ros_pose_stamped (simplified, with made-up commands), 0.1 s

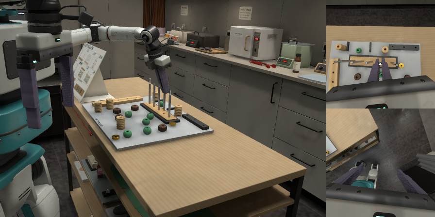R 318 -195 274, 0 0 -100, 0 -100 0, 128. L 440 521 141, 23 25 -94, 75 -67 0, 9. Base. Camera 655 -749 493, -16 93 -32, 98 18 3
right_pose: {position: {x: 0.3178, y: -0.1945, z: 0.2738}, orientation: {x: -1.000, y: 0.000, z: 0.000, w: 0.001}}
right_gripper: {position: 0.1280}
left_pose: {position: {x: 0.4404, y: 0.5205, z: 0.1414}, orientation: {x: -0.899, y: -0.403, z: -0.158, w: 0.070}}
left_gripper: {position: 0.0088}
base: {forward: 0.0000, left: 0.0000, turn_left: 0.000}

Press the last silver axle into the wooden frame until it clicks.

right_pose: {position: {x: 0.3175, y: -0.1947, z: 0.2740}, orientation: {x: -1.000, y: 0.000, z: 0.000, w: 0.000}}
left_pose: {position: {x: 0.4402, y: 0.5202, z: 0.1404}, orientation: {x: -0.899, y: -0.403, z: -0.157, w: 0.070}}
left_gripper: {position: 0.0000}
base: {forward: -0.0001, left: 0.0000, turn_left: 0.000}
